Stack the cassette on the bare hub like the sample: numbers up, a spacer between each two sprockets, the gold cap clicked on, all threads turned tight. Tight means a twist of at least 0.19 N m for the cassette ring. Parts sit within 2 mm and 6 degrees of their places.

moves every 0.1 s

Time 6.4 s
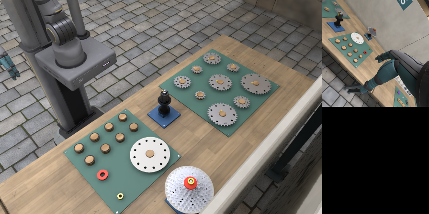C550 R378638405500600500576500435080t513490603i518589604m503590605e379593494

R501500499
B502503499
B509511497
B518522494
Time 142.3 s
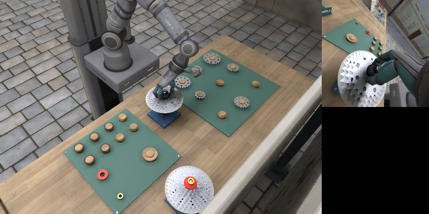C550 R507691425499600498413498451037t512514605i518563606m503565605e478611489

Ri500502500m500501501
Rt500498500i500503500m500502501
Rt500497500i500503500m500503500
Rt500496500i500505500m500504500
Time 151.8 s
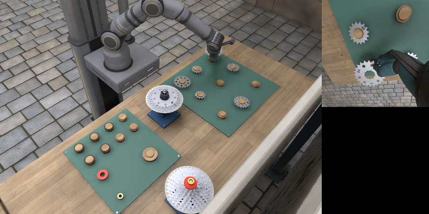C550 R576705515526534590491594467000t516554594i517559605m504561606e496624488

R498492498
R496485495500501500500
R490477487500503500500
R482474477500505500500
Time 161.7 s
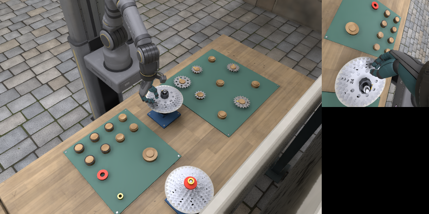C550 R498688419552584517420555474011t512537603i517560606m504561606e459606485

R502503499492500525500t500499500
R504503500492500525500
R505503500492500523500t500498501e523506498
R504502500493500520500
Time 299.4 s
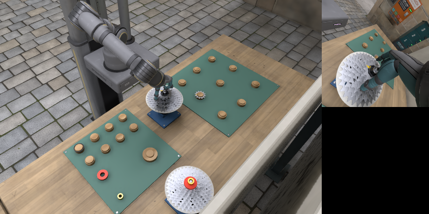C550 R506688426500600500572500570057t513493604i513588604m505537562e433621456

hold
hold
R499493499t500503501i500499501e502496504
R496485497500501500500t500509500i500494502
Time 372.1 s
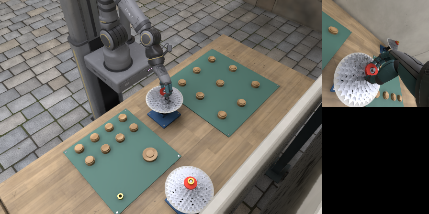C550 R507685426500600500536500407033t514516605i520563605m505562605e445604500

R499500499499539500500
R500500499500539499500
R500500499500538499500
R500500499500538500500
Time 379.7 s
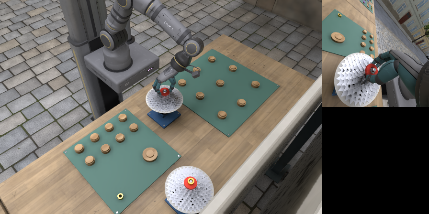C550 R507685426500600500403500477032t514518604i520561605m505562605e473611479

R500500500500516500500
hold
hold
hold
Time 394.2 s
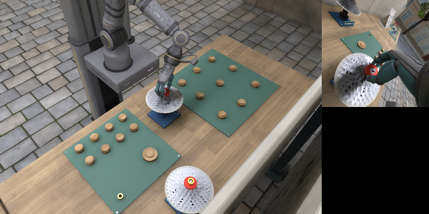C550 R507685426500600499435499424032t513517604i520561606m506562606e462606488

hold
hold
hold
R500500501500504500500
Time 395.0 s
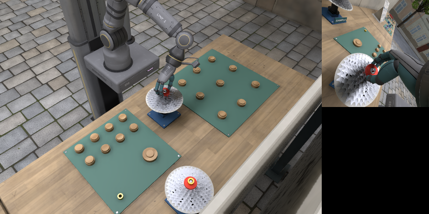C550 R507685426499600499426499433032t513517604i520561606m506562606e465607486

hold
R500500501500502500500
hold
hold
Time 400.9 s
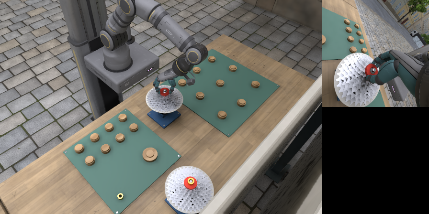C550 R507685426499600500401499514032t513517604i520561605m506562606e477615473

hold
R501500501500504499500
R501500501500508499500
R501500501500511499500
R501500501500512500500
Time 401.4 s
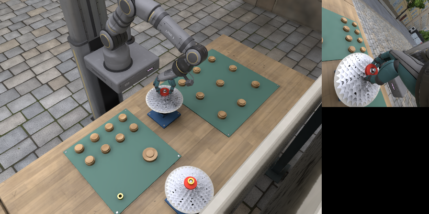C550 R507685426500600500402500521032t513517604i520561605m506562606e477616473

R501500501500509500500
hold
hold
hold
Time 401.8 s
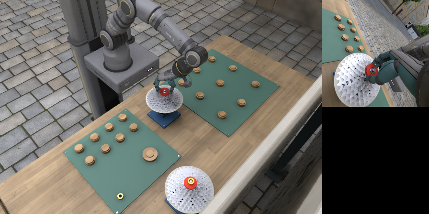C550 R507685426499600500404499528032t513517604i520561605m506562606e478617472

R501500501500504500500
R501500501500508500500
R501500501500511500500
R501500501500511499500
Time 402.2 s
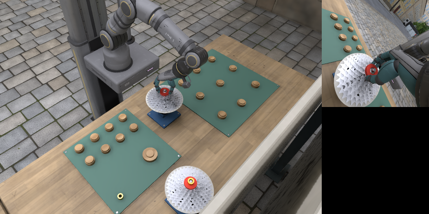C550 R507685426499600500406499533032t513517604i520561605m506562606e478617471

R501500501500508499500
hold
hold
R501500501500501500500
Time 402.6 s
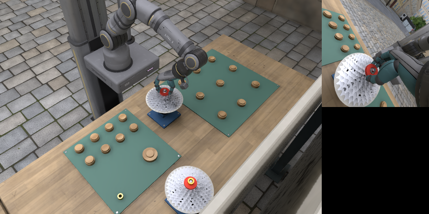C550 R507685426499600500409499541032t513517604i520561605m506562606e478618470

hold
hold
R501500501500504499500
R501500501500508499500
R501500501500511500500
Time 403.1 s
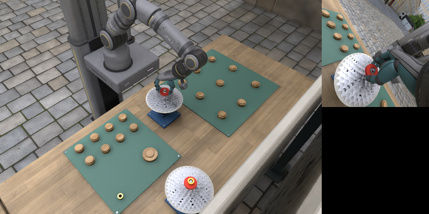C550 R507685426500600500410500544032t513517604i520561605m506562606e478618470

R501500501500511500500
R501500501500508500500
hold
hold
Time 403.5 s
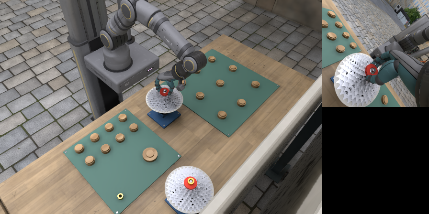C550 R507685426499600500415499553032t513517604i520561605m506562606e479619469

hold
hold
R501500501500504499500
R501500501500508499500
R501500501500512500500
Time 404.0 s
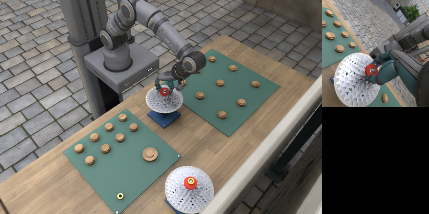C550 R507685426500600500417500556032t513517604i520561605m506562606e479619469

R501500501500512500500
R501500501500509500500
hold
hold
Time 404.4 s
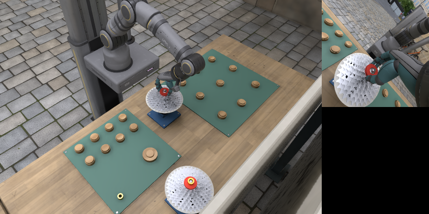C550 R506685426499600500423499564032t513517604i520560605m506562606e479620468

hold
Rt502526492i498486496m499486495
Rt500509499i499495499m500495499
Rt500499500i500501500m500501500
Rt500499500i500501500
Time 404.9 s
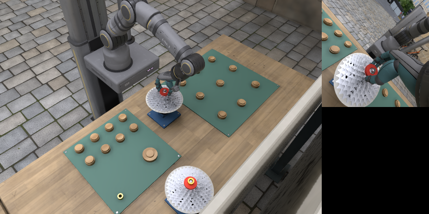C550 R506685426499600500424499565034t513515605i521561605m506562606e479620468

Rt500499500i500502500m500502500
Rt499499500i500502500m500502500
Rt499495500i499505500m500506500
Rt499491499i499510499m499510499
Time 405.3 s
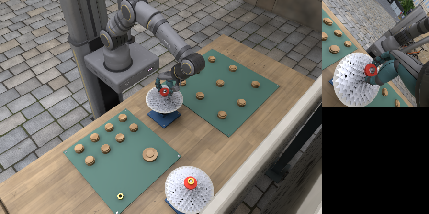C550 R507685426499600500424499565039t513513605i521565605m506565606e479620468

Rt500493500i499508500m499510500
Rt500497500i500504500m499505500
R500500499500497500500m500499500
R500500499500482500500t500501500i500498500m500497500
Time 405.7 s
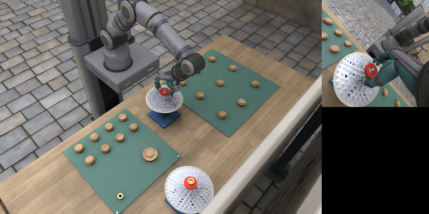C550 R507685426499600500424500565054t512507604i520572605m505574605e479620468

R501499499500465500500t500501500i500499500
R501499500500451500500
R501498500500445500500
R500499500500443500500
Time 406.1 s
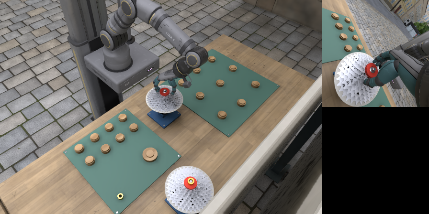C550 R507685426500600500403500524051t512507604i520571605m506571605e478616473

R499499500500443500500
R499499500500443500500
R499499500500446500500
R499499500500461500500
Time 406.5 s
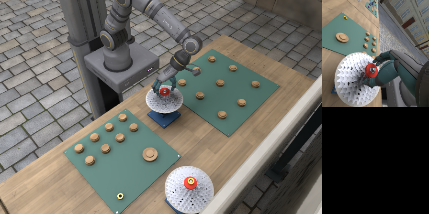C550 R507685426500600500408500461051t512508604i520571605m506571605e471610481

hold
hold
R500500499500498500500
hold
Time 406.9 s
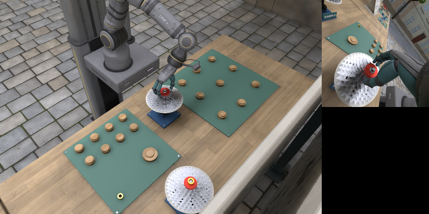C550 R507685426500600500417500445051t512508604i520571605m506571605e468608484

hold
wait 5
R500500499t500505500i500495500m500495500
R500500498t500511500i500489500m500489500
Rt500512500i500488500m500488500
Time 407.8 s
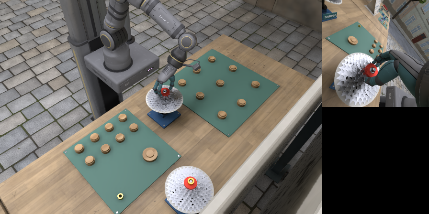C550 R507685426500600500417500445038t512514605i520564605m506565606e468608484

Rt500511500i500488500m500488500
Rt501500500i500499500m500499500
R501500500500501500500t501512497i499494498m500494497
R501501500500506500500t503526493i498489497m499489495
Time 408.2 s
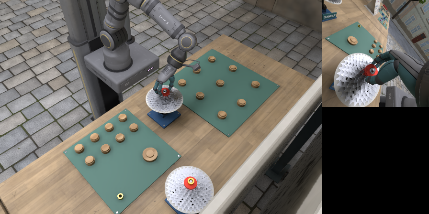C550 R507685426500600500417500445035t512515605i520562606m506563606e468608484

R501501500500512500500t503534488i498483495m499484493
R500500499500516500500t504532489
R500500499500518500500t504532488i498481495m500482494
R500500499500518500500t505532488
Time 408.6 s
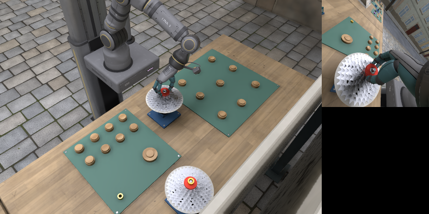C550 R507685426500600500408500460032t511517604i521562605m505562605e470610482

R500500499500517500500
R500500499500513500500
hold
hold
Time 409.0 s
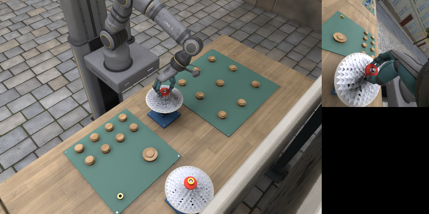C550 R507685426500600500404500473032t511517604i521561605m506562605e473611480

hold
hold
R500500499500504500500t507532488
R500500499500508500500
R500500499500511500500
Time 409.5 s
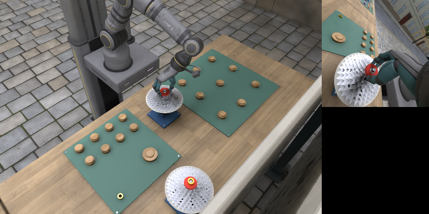C550 R507685426500600500403500476032t511517604i521561605m506562605e473612479

R500500499500511500500
R500500499500508500500
hold
Rt508533488
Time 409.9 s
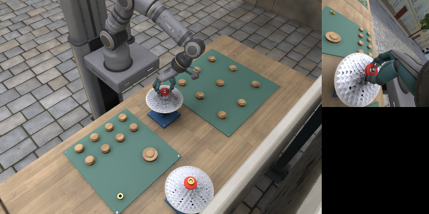C550 R507685426499600500401499486032t511517604i521561605m506562605e475613478

hold
hold
R500500499500505500500
R500500499500509500500
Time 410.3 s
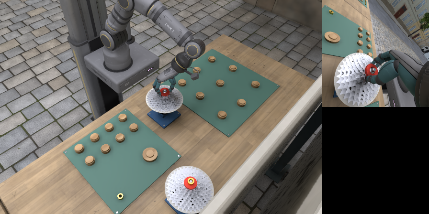C550 R507685426499600500401499488032t511517604i521561605m506562605e475613478

R500500499500512500500t509533487
R500500500500512500500
hold
hold
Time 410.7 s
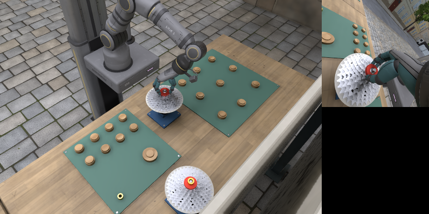C550 R507685425499600499400499500031t514517604i521561605m506562605e476614476

R500500500501502500500
hold
hold
hold
R500500501500504499500
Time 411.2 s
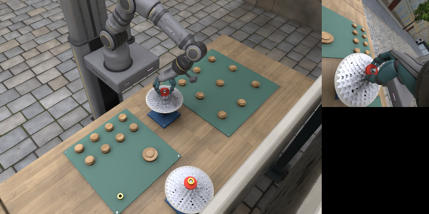C550 R507685425499600500400499500031t514517604i521561605m506562605e476614476

R500500501500508499500
R500500501500512500500
R500500500500512500500t505532488m498481493
R501500500500509500500
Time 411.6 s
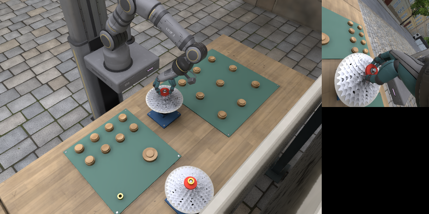C550 R507685425500600500400500508031t514517604i521560605m507562605e477615475

hold
hold
hold
hold
R501500502500505500500
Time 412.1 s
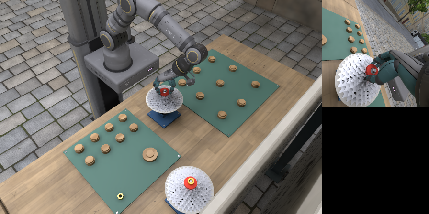C550 R507685425500600500401500514031t513518604i521560605m506563605e477616474

R501500502500509500500
R501500501500512500500
R501500501501512500500
R501500501501509500500
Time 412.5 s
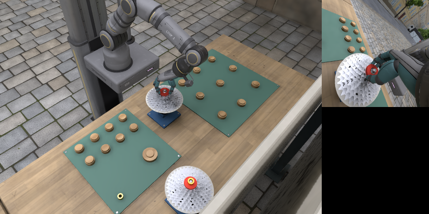C550 R507685425499600500403499524031t513518604i521560605m506563605e478617473

hold
R501500502
hold
hold
R501500502500505499500
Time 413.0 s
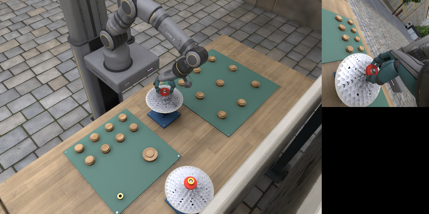C550 R507685425499600500404499527031t512518604i521560605m506563606e479617472

R501500502500509499500
R501500502500512500500e499503493
R501500502500512500500
R501500502500509500500
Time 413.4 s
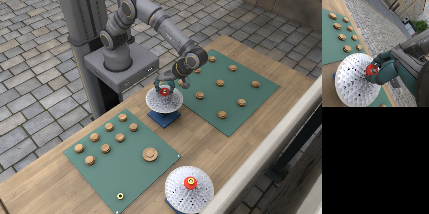C550 R507685425499600500407499537031t512518604i522560605m506563606e478618471

hold
hold
hold
R501500502500506500500
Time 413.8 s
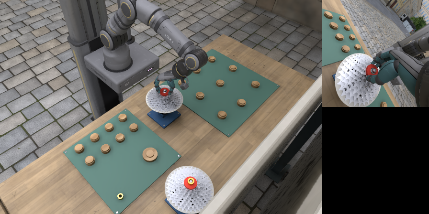C550 R507685425499600500408499540031t512518604i522560605m506563606e478618470

R502500502500509500500
R501500502500512499500t509532488i496483495
R501500502501512499500
R502500502501510499500
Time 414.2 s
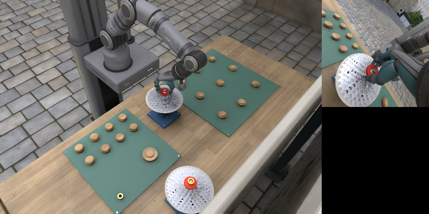C550 R506685425499600500412500548031t511518604i521559605m506563606e479619469

hold
hold
R502500503500502500500
Rt511533488
hold
